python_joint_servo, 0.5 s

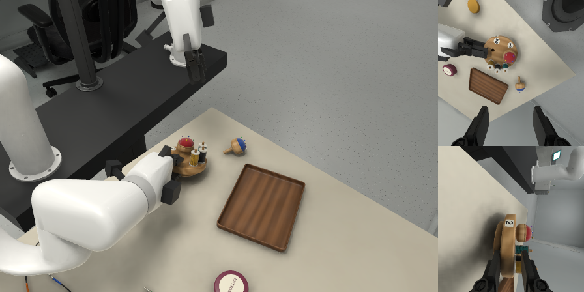R joints 87 -98 -95 133 -40 67 -165, 433 -224 67, -19 87 -45, -9 44 89, 29. L joints 37 -2 18 115 -16 52 -83, 396 -78 229, 34 -9 -94, -51 82 -27, 61. Camera 759 -596 626, -35 62 -70, 84 54 5
right.servo_j([1.514, -1.710, -1.655, 2.314, -0.690, 1.165, -2.879])
right.gripper.move(0.029)
left.servo_j([0.643, -0.042, 0.315, 2.005, -0.274, 0.913, -1.455])
left.gripper.move(0.061)

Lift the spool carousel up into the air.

right.servo_j([1.518, -1.721, -1.668, 2.323, -0.696, 1.146, -2.881])
left.servo_j([0.693, 0.042, 0.387, 2.049, -0.557, 0.822, -0.934])
left.gripper.move(0.058)
